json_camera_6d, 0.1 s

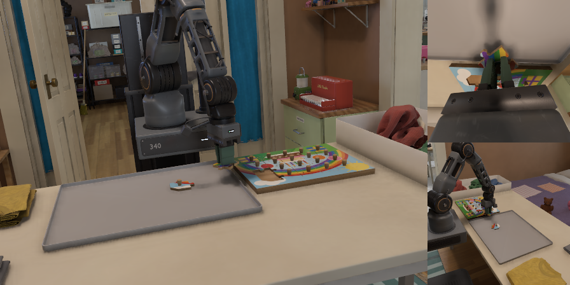R 32 45 1196, 9 96 26, -44 -20 88, 11. Base. Camera 424, -9 -96 -26
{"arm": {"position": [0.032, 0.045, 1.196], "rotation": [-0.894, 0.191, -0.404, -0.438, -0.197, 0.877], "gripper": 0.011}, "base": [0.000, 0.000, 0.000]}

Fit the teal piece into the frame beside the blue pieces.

{"arm": {"position": [0.045, 0.041, 1.196], "rotation": [-0.664, 0.261, -0.701, -0.742, -0.111, 0.661], "gripper": 0.000}, "base": [0.000, 0.000, 0.000]}
